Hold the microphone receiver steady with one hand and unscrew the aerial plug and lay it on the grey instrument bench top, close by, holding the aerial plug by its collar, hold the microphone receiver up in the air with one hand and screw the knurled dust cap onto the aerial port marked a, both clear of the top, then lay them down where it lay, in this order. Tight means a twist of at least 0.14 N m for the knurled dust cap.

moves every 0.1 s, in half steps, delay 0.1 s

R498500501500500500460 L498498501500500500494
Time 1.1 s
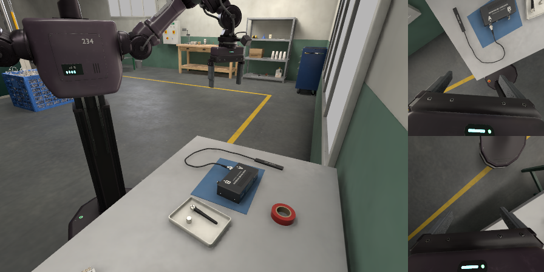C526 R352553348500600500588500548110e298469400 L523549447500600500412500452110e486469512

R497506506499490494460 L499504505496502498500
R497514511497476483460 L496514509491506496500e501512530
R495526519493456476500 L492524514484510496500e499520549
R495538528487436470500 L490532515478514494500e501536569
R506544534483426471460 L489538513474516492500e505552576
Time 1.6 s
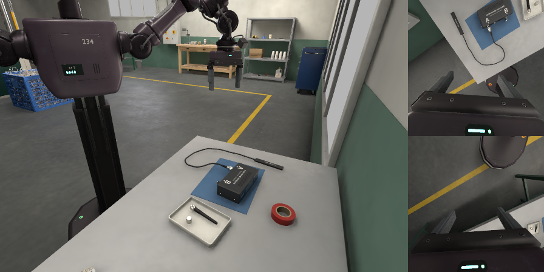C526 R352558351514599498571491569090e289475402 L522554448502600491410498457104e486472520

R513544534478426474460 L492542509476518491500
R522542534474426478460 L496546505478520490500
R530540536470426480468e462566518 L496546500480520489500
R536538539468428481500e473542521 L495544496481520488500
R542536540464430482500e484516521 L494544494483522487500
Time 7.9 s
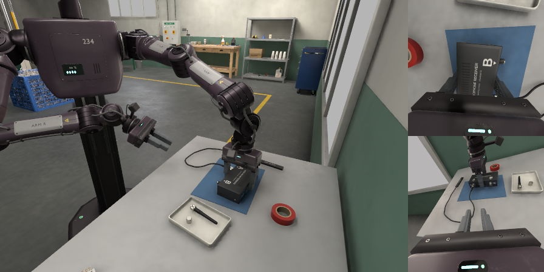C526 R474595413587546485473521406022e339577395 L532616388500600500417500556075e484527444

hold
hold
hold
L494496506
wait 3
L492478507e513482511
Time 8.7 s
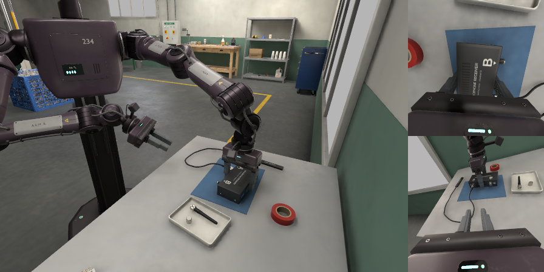C526 R473595413587546485473521406022e339577395 L532616388500600500418500557075e483528443

L488464507500496500500e527462523
L473466513500486500500e535466537
L455478519500474500500
L447484517500468500500
L445492516500468500500
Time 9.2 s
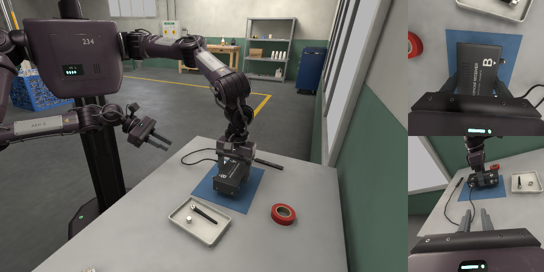C526 R474595413587546485473521406022e339577395 L526610390500600500410501544075e493520453

L448496514500470500500e516490523
L456502512499474503500e510488513
L472514507499484503500e500498500
L489524504e494510490
L497520502e493514488
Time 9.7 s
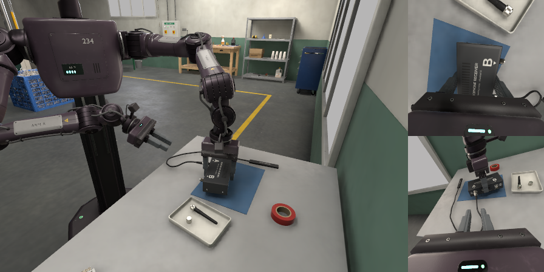C526 R473595413587546485473521406022e339577395 L515613393500600500403500523075e498518461

L498514501499500498529e496510489
Re502498499 L497504502
hold
hold
hold
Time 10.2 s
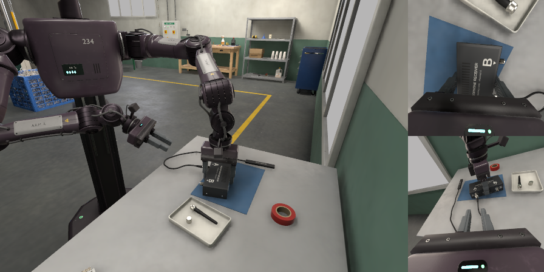C526 R473596413587546485473521406022e339577395 L515616392500600500403500523083e497521460

hold
hold
hold
L497494502
L497474502
L498454501e498472497
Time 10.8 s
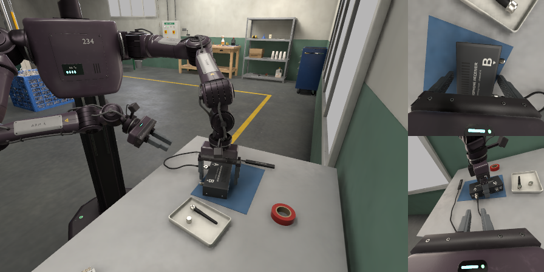C526 R473595413587546485473521406022e339577395 L515616393500600499403500523104e498520461

Re501500502 L495446503501504502500e497470495
R500500500 L490452506502514503460
R516510495 L482472513502538508460
R534514492500498500500 L474486520501562513460
R542522492500496500500 L470496529503572517500
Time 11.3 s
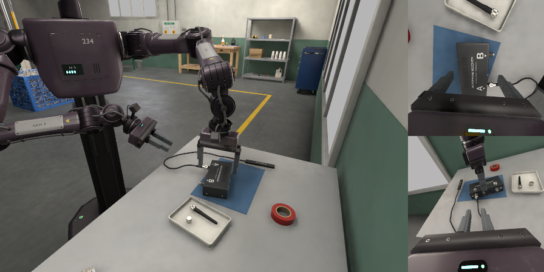C526 R475596412587546485473521406022e341577395 L514605394497600500407497537104e498514462

R543520491 L469496527503574517462
R541520490501498497500 L467496526503574517500
R539520491501496497500 L468494528503574517500e490488483
R539520491 L469494527501574518500e485482479
R541520490500498500500 L469494527501574518500e483484475
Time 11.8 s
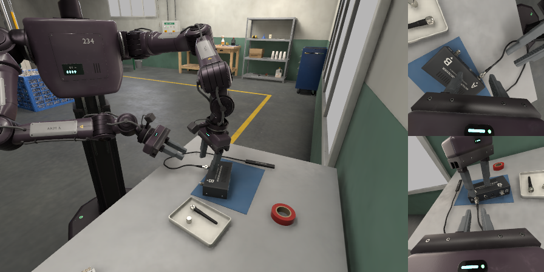C526 R488603410588546488476521405022e351576397 L506604401484598510455484588062e498511462

R541520490500498500500 L470494529503574517500
R539516491500498500500 L474494527502568515500
R520512495500498500500 L483498519501542509500
R503502498 L493498508502514503500
hold
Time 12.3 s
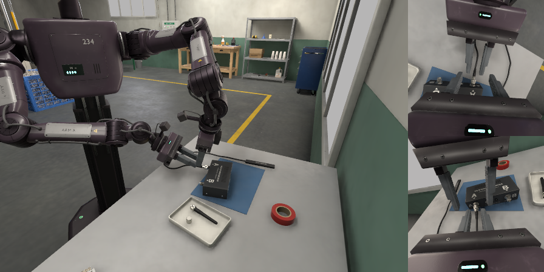C526 R498608407588546490478521405022e360575400 L500603407480595523517481597062e495507458

hold
hold
hold
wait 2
L494496501
L492496502
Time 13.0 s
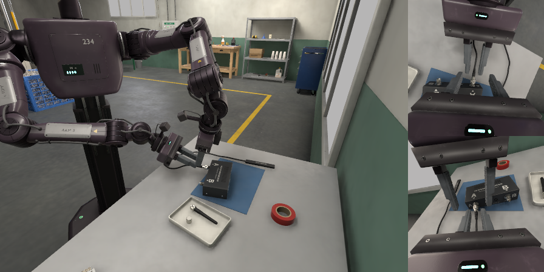C526 R498608407588546490478521405022e360575400 L500603407480595524517480596062e495507458

hold
hold
hold
R510506501 L496500500501500509500
R522516501 L494504501503500517500e482508469
R523516500498500501500 L492506502504500519500
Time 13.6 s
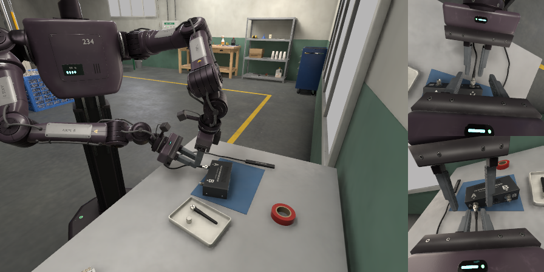C526 R499609407588546490478521405022e361575400 L499603407477594524518480596062e494507457

R521512500 L491504501505500520500e469516455
R516510500 L489504502505500520500e463516452
R513508499500500500478 L490504499504500519500
R507502500 L488510503
L486518508
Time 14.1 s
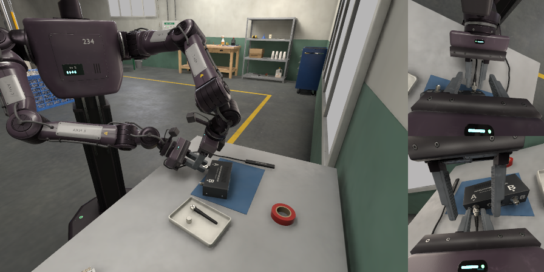C526 R506613407588546489478521405022e368573403 L498605407460587528522480595062e487510447

L485522514500500500500
L485520514
L491510508
L495502503500500500480
hold
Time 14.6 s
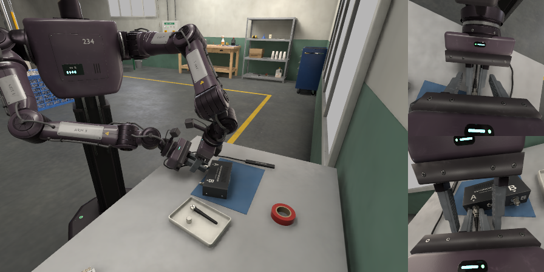C526 R506613407588546489478520405014e368573404 L495610409458587528522480595062e489513449

hold
hold
hold
hold
L497498502501498497500
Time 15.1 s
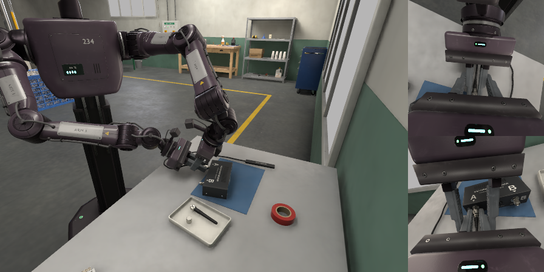C526 R506613407588546489478520405014e368573404 L495610409458586528522480595043e489513449

L497498502509482492500
L497496502518464487500e493506488
L495496503521454485500
L495498503521452485500e494504494
L497498502523450484500
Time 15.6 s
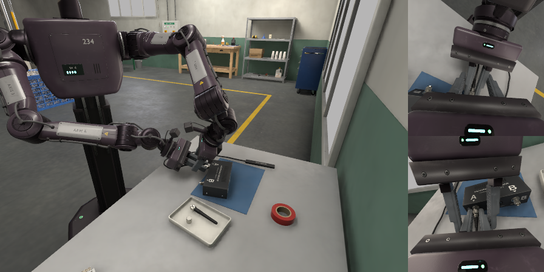C526 R506613407589546492480522405014e368573403 L495610409459587529501469595049e489514449

R499498498494506501500 L495498503519452484500
R501498497477508504500 L492498502497466495500
R503498498459510510500 L493496504473482506500
R503498498449512511500 L495496507464486509500
R502498496446512511500 L494496506462486510500
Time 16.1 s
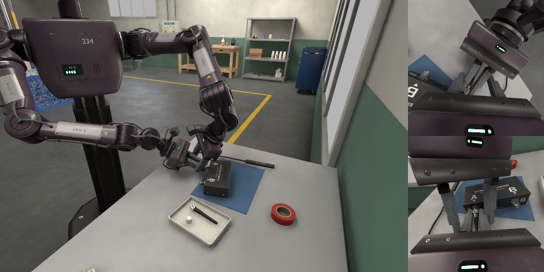C526 R505613407588547489483510402014e368571402 L495610409457588517476470592053e497513460

R502498496446512511500 L493498504461486513500
R501498495449512509500 L493498504466486513500
R501496495467512503500 L494496501482488508500
R502496496484512500500 L494496501500488507500
hold
